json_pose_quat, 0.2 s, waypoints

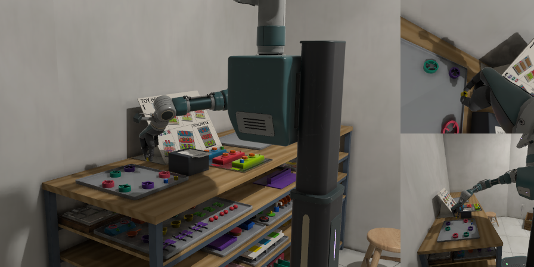R 626 -131 68, -1 -1 -100, 96 -29 -1, 4, tips 15 32 125, 16 58 126, 7 43 69, -10 40 61, -21 39 56. Base. Camera -500 1061 484, 58 -79 -20, -80 -59 0
{"arm": {"position": [0.626, -0.131, 0.068], "rotation": [0.001, 0.803, 0.596, -0.008], "gripper": 0.004, "thumb": [0.015, 0.032, 0.125], "index": [0.016, 0.058, 0.126], "middle": [0.007, 0.043, 0.069], "ring": [-0.010, 0.040, 0.061], "little": [-0.021, 0.039, 0.056]}, "base": [0.000, 0.000, 0.000]}

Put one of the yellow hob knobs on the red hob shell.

{"arm": {"position": [0.610, -0.159, 0.107], "rotation": [-0.003, 0.727, 0.686, -0.008], "gripper": 0.000, "thumb": [0.015, 0.040, 0.123], "index": [0.017, 0.050, 0.124], "middle": [0.007, 0.043, 0.068], "ring": [-0.010, 0.040, 0.060], "little": [-0.021, 0.039, 0.055]}}
